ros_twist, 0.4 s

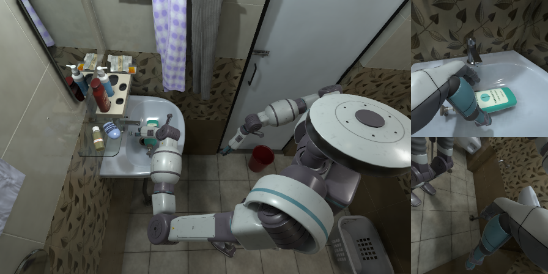R 376 -265 767, 33 -15 -93, 2 99 -15, 119, tips 21 -14 152, 30 130 154, 6 130 155. L 765 50 885, 33 -37 -87, -75 -66 0, 99, tips 21 2 153, 30 -118 155, 6 -118 155. Base. Camera 162 503 2008, 26 -48 -84, -78 -61 11

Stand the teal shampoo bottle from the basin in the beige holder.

right_twist: {linear: {x: 0.000, y: 0.000, z: 0.000}, angular: {x: 0.00, y: 0.00, z: 0.00}}
right_gripper: {position: 0.119}
right_thumb: {thumb_x: 0.000, thumb_y: 0.000, thumb_z: 0.000}
right_index: {index_x: 0.000, index_y: 0.000, index_z: 0.000}
right_middle: {middle_x: 0.000, middle_y: 0.000, middle_z: 0.000}
left_twist: {linear: {x: 0.016, y: -0.031, z: -0.055}, angular: {x: 0.00, y: 0.00, z: -0.02}}
left_gripper: {position: 0.099}
left_thumb: {thumb_x: 0.000, thumb_y: 0.000, thumb_z: 0.000}
left_index: {index_x: 0.000, index_y: 0.000, index_z: 0.000}
left_middle: {middle_x: 0.000, middle_y: 0.000, middle_z: 0.000}
cmd_vel: {linear: {x: 0.000, y: 0.000}, angular: {z: 0.000}}
